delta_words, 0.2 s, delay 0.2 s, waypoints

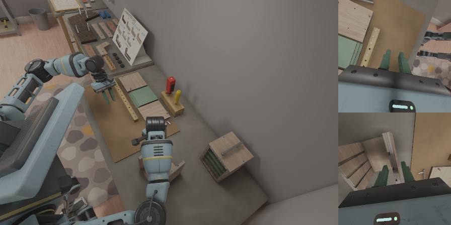R 5 783 367, -1 100 -1, -66 0 75, 36. L -243 760 636, 30 89 -34, -75 0 -66, 22. Base. Camera 944, 9 79 60, 99 -11 0

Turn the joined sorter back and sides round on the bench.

R right 1 down 34 away 1 tipaway 1 cw 1 L right 0 tipaway 0 B500500500
